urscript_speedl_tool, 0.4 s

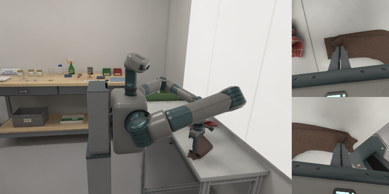R 347 732 1126, 0 100 0, -66 0 -75, 3. L 430 731 1389, 14 99 3, 20 0 -98, 4. Base. Camera 1536, 1 31 95, 100 -4 0

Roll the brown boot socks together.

speedl(in_tool([0.000, 0.001, 0.011, 0.00, 0.00, 0.00]), a=5) # right
rq_move(161) # right
speedl(in_tool([0.001, -0.002, 0.010, 0.00, -0.01, 0.00]), a=5) # left
rq_move(167) # left
set_base([0.000, 0.000, 0.000])
